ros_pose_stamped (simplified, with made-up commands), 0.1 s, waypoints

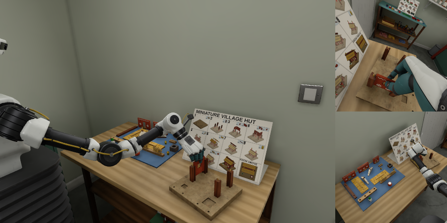R 562 -593 118, 24 -9 -97, -24 -97 3, 0, tips 16 37 125, 16 54 126, 6 45 64, -10 42 57, -22 42 52. Base. Camera -193 -999 665, 75 57 -33, 59 -80 -5
pose: {position: {x: 0.5616, y: -0.5933, z: 0.1176}, orientation: {x: 0.984, y: -0.118, z: 0.127, w: 0.028}}
gripper: {position: 0.0000}
thumb: {thumb_x: 0.0156, thumb_y: 0.0371, thumb_z: 0.1246}
index: {index_x: 0.0163, index_y: 0.0536, index_z: 0.1261}
middle: {middle_x: 0.0064, middle_y: 0.0446, middle_z: 0.0645}
ring: {ring_x: -0.0105, ring_y: 0.0423, ring_z: 0.0571}
little: {little_x: -0.0219, little_y: 0.0416, little_z: 0.0522}
base: {forward: 0.0000, left: 0.0000, turn_left: 0.000}

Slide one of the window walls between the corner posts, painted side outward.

pose: {position: {x: 0.5618, y: -0.5932, z: 0.0994}, orientation: {x: 0.984, y: -0.118, z: 0.128, w: 0.028}}
gripper: {position: 0.0005}
thumb: {thumb_x: 0.0171, thumb_y: 0.0449, thumb_z: 0.1224}
index: {index_x: 0.0176, index_y: 0.0455, index_z: 0.1235}
middle: {middle_x: 0.0064, middle_y: 0.0441, middle_z: 0.0647}
ring: {ring_x: -0.0097, ring_y: 0.0417, ring_z: 0.0575}
little: {little_x: -0.0212, little_y: 0.0406, little_z: 0.0523}
base: {forward: 0.0004, left: 0.0001, turn_left: 0.000}
